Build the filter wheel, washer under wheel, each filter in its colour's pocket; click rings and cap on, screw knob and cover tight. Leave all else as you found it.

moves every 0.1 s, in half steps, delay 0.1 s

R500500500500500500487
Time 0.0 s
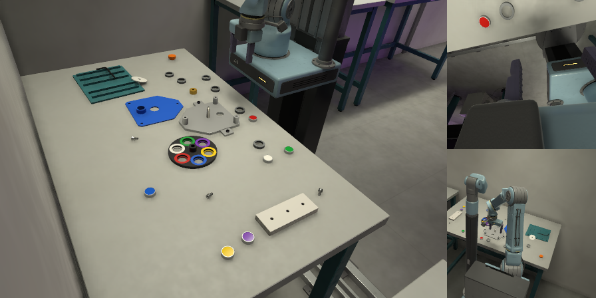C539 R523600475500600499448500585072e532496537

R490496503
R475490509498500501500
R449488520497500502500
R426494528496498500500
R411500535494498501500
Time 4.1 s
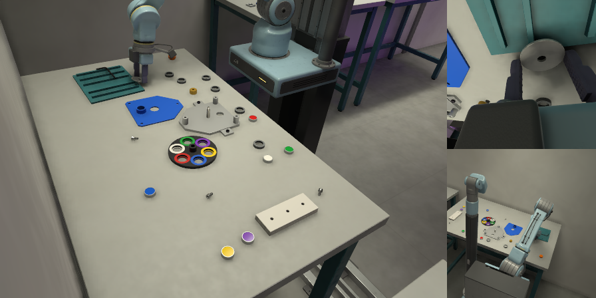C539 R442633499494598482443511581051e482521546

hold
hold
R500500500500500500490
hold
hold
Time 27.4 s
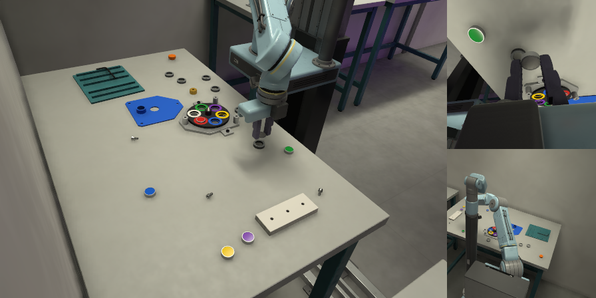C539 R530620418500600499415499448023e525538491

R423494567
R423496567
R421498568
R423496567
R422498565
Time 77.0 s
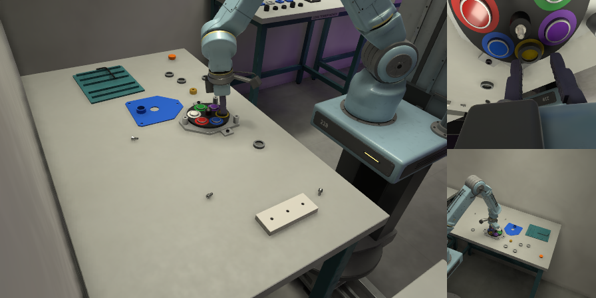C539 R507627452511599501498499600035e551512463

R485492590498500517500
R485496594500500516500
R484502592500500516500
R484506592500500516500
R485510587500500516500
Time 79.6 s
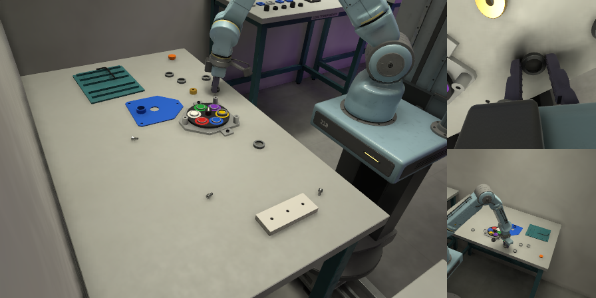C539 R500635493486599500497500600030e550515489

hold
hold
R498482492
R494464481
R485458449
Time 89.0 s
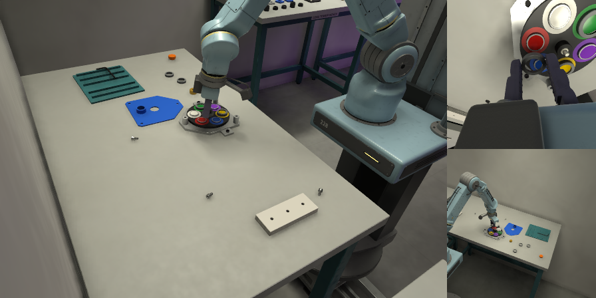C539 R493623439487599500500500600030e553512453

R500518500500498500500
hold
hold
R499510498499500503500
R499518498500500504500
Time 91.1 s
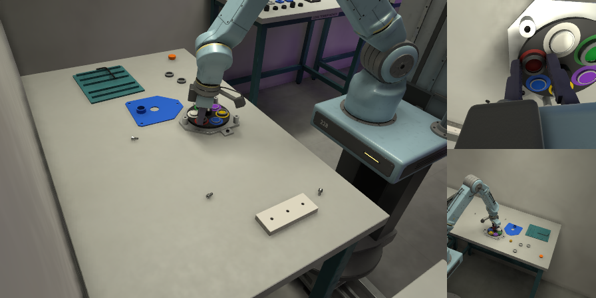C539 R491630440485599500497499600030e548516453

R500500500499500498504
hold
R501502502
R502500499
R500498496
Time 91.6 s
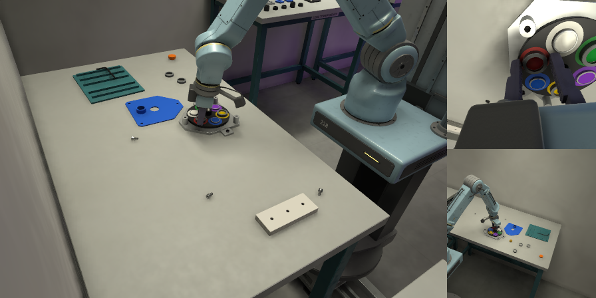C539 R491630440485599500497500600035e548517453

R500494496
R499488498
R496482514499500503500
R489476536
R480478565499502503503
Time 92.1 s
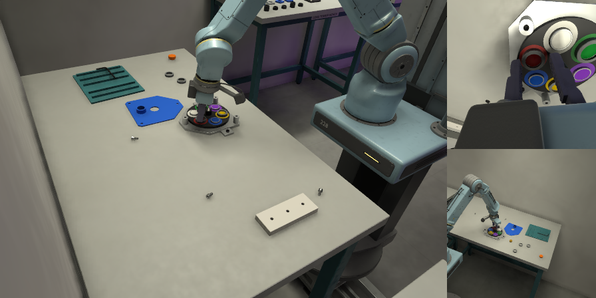C539 R491627441484599500497500600035e549515454

R470484589500500504500
R468490601500500507500
R467494607500500507500
R467498607500500507500
R466502609500500507500
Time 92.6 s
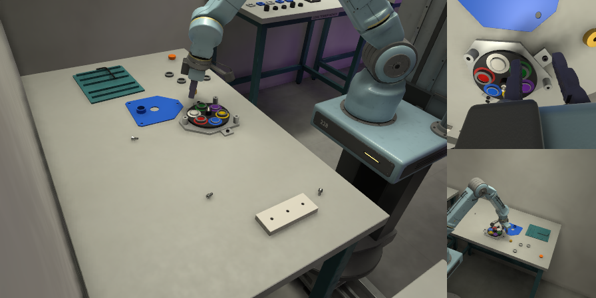C539 R483624463480598500497500600038e549514469

R468504608
R467508607500500504500
R468512601500500507500
R471516595500500507500
R477520576
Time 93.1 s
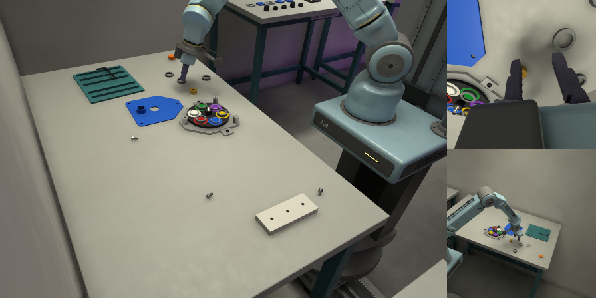C539 R474626495474597499497500600038e546520489

R484522548499500503500
R492516523
R496506509
R498502501501500502500
hold
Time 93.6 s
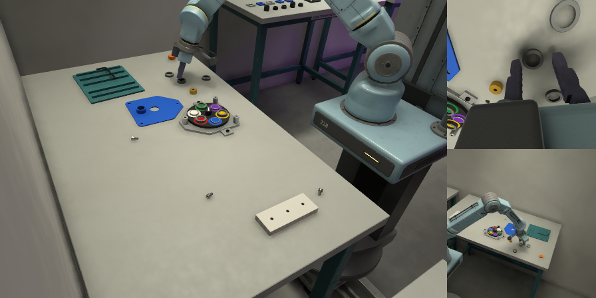C539 R470629505472596499497501600038e544525498

hold
R500508496
R500516493
R501520495
R500516500
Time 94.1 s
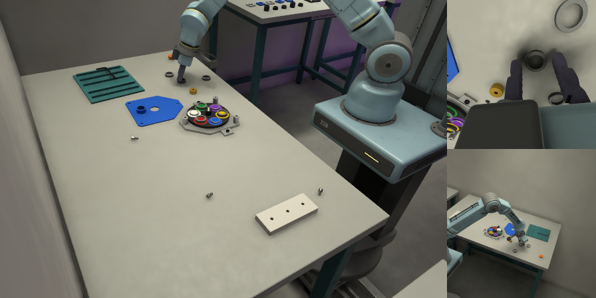C539 R470632504472596499497500600038e543526497

R499514503
R499510503
R502506503
R501502502
hold
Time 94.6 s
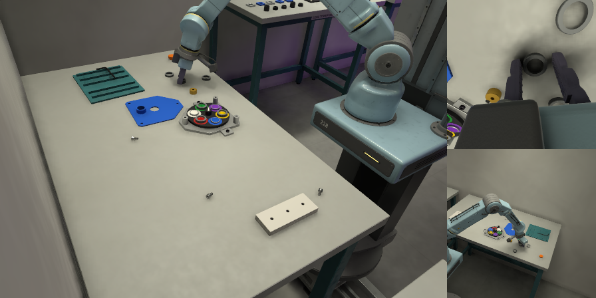C539 R471634504472596499497500600038e542528498

R500500500502500499482
R500500500
hold
hold
hold
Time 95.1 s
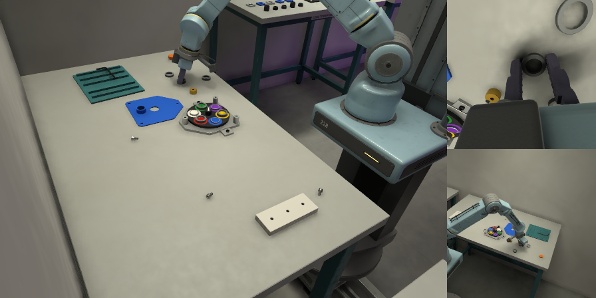C539 R471635504472596500497499600030e542528497

hold
hold
hold
R501484490
R507468475
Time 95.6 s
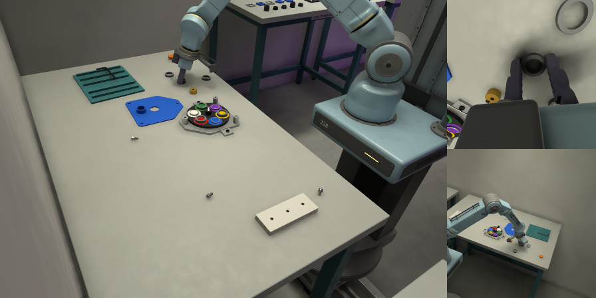C539 R471634504472596500497499600030e542528497

R514462448
R521464424
R523472408e518462443
R526478404
R525486403
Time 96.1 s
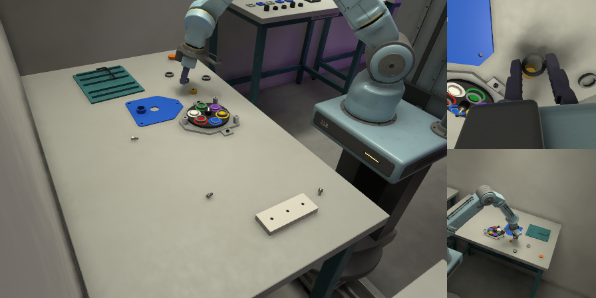C539 R475625486472596500497499600030e546519486

R526490400
R526496400
R525500403
R523506411
R520510422
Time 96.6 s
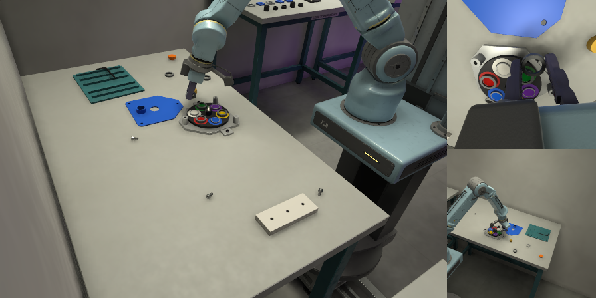C539 R482624459472596500497500600030e549514467

R515514445
R509514467
R504510486
hold
hold
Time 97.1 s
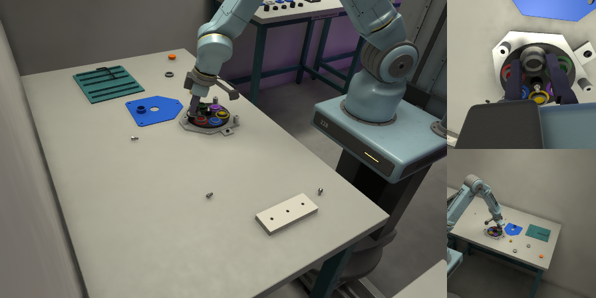C539 R485627448472596500497500600030e550514457

hold
R500508500
R501518502
R498524501
R498524501
R497524499
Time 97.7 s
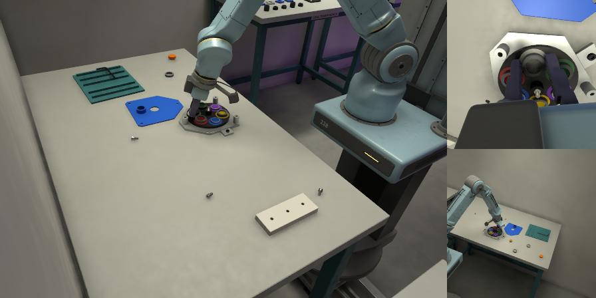C539 R485630449472596499497500600030e548516457

R496530500500500500500
R496532500
R496530500
R497522499
R497514499
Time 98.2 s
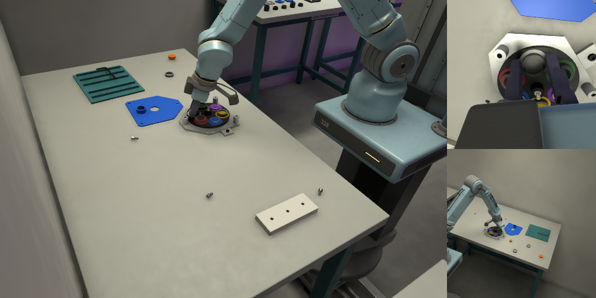C539 R485630449472596501498498600030e548516455

R500508500
R500502500497500499509
R500500500
hold
R500502500500500500507
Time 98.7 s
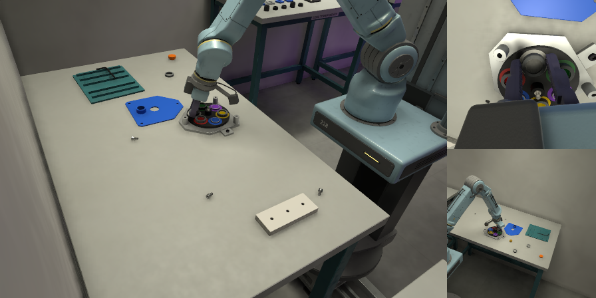C539 R485630449472596500498500600030e548516456

hold
hold
hold
hold
R500502500500500500510
R500502500500500500505
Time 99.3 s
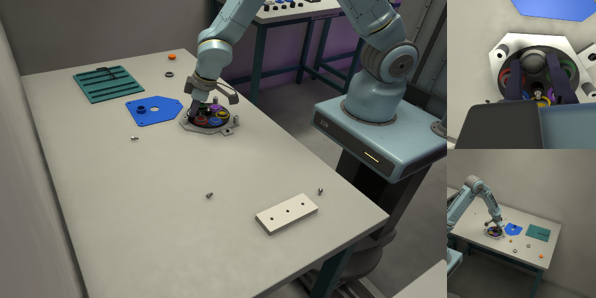C539 R485630449472596500498500600030e548516456

hold
hold
R499498498
R500498496
R500494496
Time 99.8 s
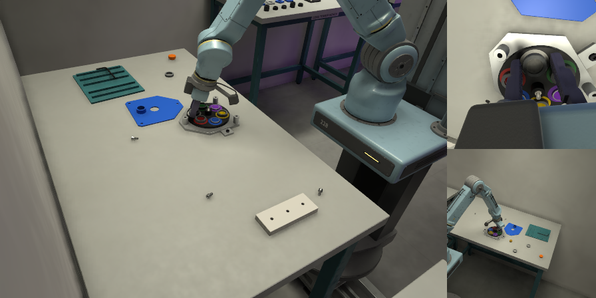C539 R485630448472596500498500600035e548516456

R499488498
R500476504
R503462512501500497500
R507464535499500491503
R510478570499500482500
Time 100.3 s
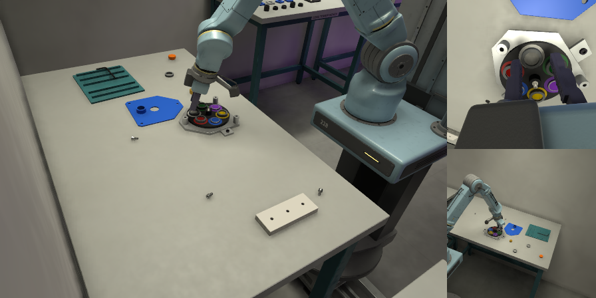C539 R485624450473596500498499600035e551513457

R511494595499500475500
R512500601499498475500
R515502602499500475500
R516502604501500474500
R515502602501500474500
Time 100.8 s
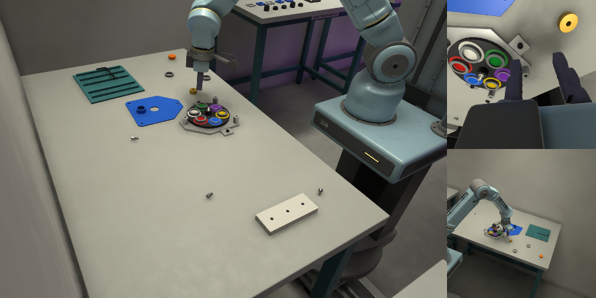C539 R489622476495600500498500600038e550514475

R514500600501500474500
R515502602499500475500
R515502602499500475500
R514510593500500477500
R511522575501500481500
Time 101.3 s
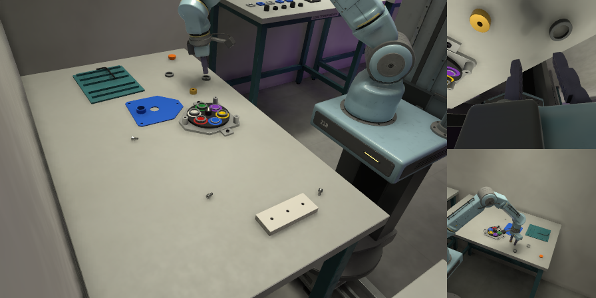C539 R493623504519598500498500600038e545520489

R507532549501500486500
R503532521
R500524504
R500512500
hold
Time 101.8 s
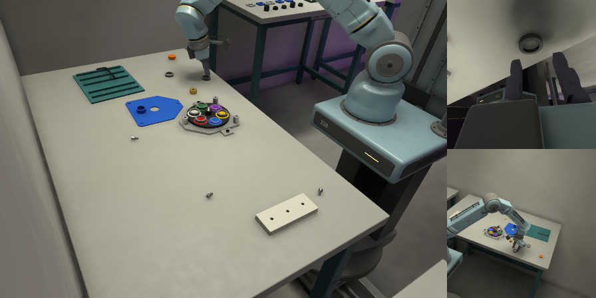C539 R494630513528596500498500600038e540528495

hold
hold
R500506496
R500516493
R501520495
R502518499
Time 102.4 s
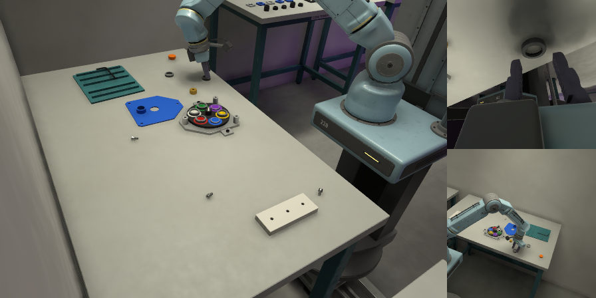C539 R494632512527596501498500600038e540529494

R499514503
R500510504
hold
hold
R500500500500500500482
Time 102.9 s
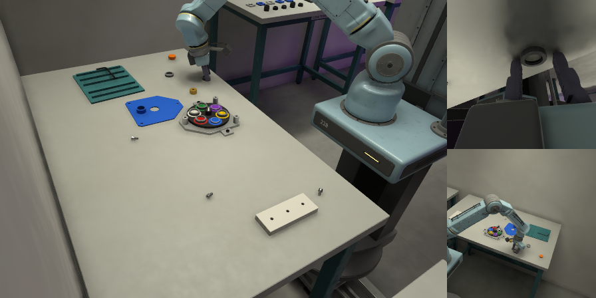C539 R494635512527596501498500600038e539531495

hold
hold
hold
hold
hold
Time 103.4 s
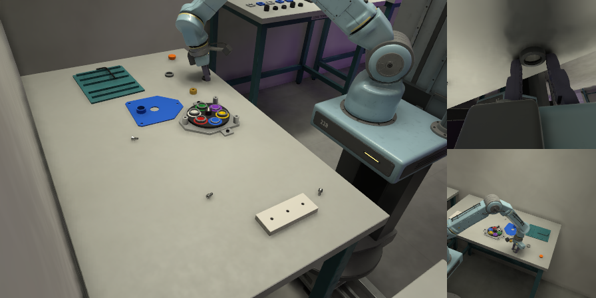C539 R494635512527596501498500600030e539531495

hold
hold
R500486493500494500500
R504470479500488500500
R510462453501474502500
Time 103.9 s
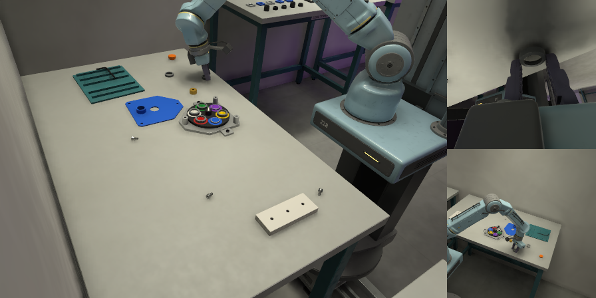C539 R495633511527596501495500600030e539530495

R516464431500460500500
R518470416500450500500e523460457
R518478411500446500500
R519484408499446498500
R520490406499446498500
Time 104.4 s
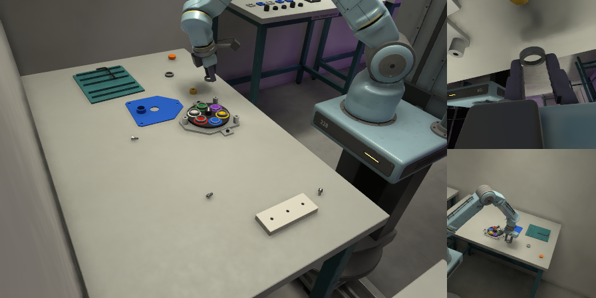C539 R499624491524596512455500589030e545520484

R521496407500446500500
R519500408500446500500
R517504417500450500500
R514510428500458500500
R510514453500472500500
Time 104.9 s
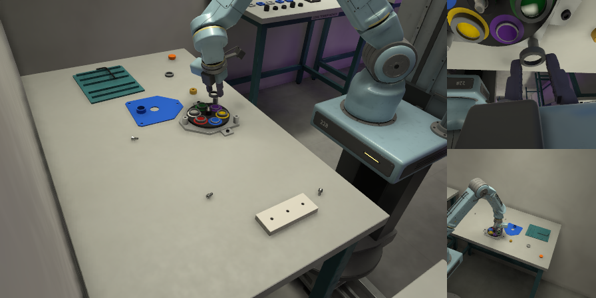C539 R504624466516596523418500557030e548515470

R507516473500484500500
R503510489
R500504496500498500500
hold
hold
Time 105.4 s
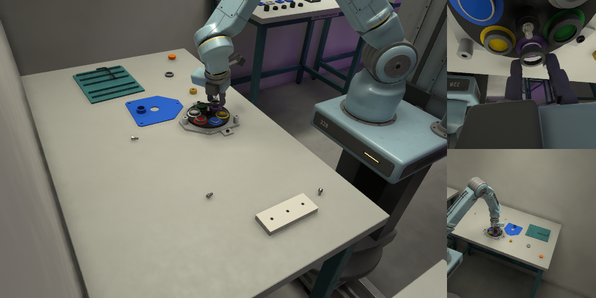C539 R505627461513596524412500548030e548515466

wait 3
R499498503
hold
R498500501
hold
hold
R502508499498500501500
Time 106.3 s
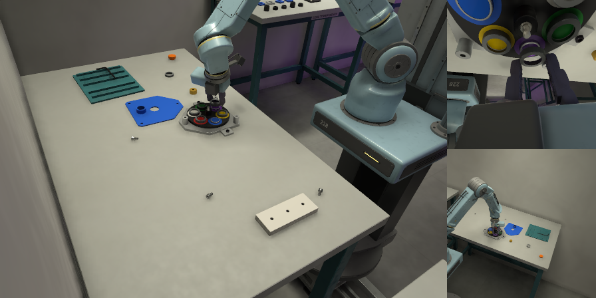C539 R505627461513596524412500548030e548515466

R502518499
R502524499
R501522502
R502524503
R502532503
